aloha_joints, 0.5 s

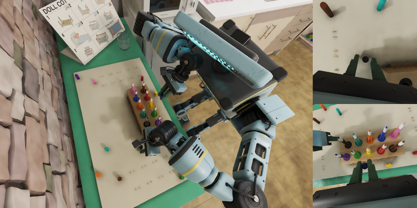R joints 148 17 -79 124 88 -100 104, 423 -21 155, 48 2 -88, 4 -100 0, 15. L joints 134 39 -92 108 77 -78 56, 582 143 37, 37 -10 -93, -26 -97 1, 33. Torso joints 235. Base. Camera 640 279 719, -27 -41 -87, -91 39 10
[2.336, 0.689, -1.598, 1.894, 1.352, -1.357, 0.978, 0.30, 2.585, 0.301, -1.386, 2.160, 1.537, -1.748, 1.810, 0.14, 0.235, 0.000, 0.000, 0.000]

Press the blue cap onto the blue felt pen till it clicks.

[2.337, 0.690, -1.597, 1.894, 1.353, -1.358, 0.977, 0.30, 2.508, 0.537, -1.308, 2.040, 1.481, -1.755, 1.407, 0.00, 0.234, 0.000, 0.000, 0.000]
